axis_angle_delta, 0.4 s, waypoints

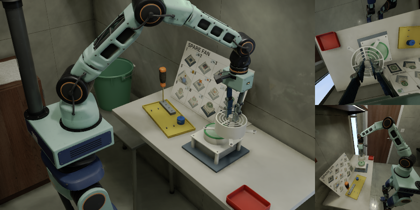R 512 -281 212, 0 1 -100, -2 100 1, 23. Base. Camera -381 -992 955, 51 67 -54, 80 -61 0

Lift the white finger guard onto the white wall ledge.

position: 1.1 -10.9 -4.4; rotation: -0.62 -0.78 0.03 0.3; gripper: 0.0
base: 0.0 0.0 0.0
